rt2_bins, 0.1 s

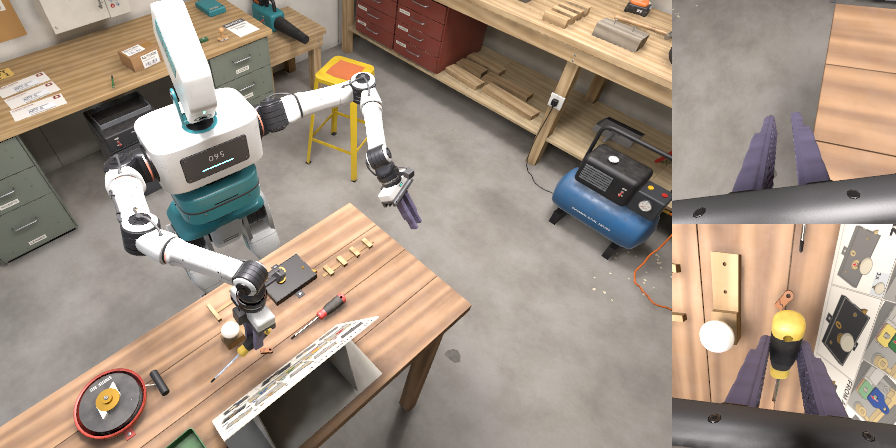R 611 -152 1007, 0 -12 -99, 100 7 -1, 31. L 531 467 981, 52 25 -82, 43 -90 0, 18. Base. Camera 1171 -279 2103, -53 36 -77, 56 83 0

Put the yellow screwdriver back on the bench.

0 128 110 119 115 127 128 212 128 128 128 128 128 128 219 128 128 128
